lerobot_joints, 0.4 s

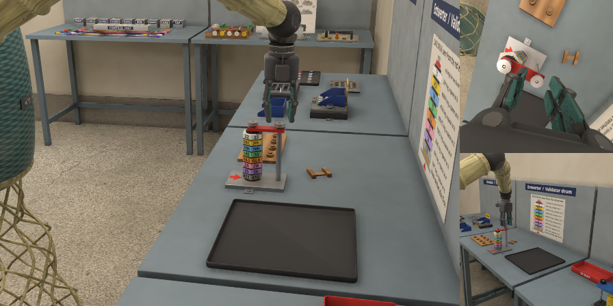R joints 123 8 47 81 133 65 136, 828 49 197, 0 0 -100, 100 6 0, 44. Torso joints 659. Base. Camera 799 -1257 591, -7 93 -36, 100 7 -1
{"j1.pos": 123.0, "j2.pos": 8.4, "j3.pos": 46.9, "j4.pos": 80.9, "j5.pos": 132.5, "j6.pos": 65.3, "j7.pos": 136.4, "grip.pos": 39, "t1.pos": 659.5, "forward.pos": 0.0, "left.pos": 0.0, "turn_left.pos": 0.0}

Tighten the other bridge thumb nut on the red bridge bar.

{"j1.pos": 127.9, "j2.pos": 9.6, "j3.pos": 48.8, "j4.pos": 83.3, "j5.pos": 134.6, "j6.pos": 68.6, "j7.pos": 137.3, "grip.pos": 39, "t1.pos": 659.5, "forward.pos": 0.0, "left.pos": 0.0, "turn_left.pos": 0.0}
